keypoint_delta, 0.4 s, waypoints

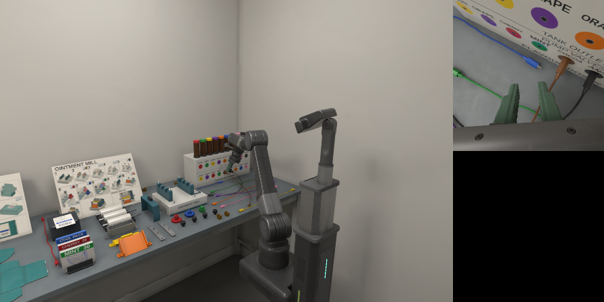R 9 623 1776, -42 89 15, 33 0 95, 24. Base. Camera 732, 0 27 96, 100 1 0

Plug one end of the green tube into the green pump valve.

R458508463514500450476500455 B500500500
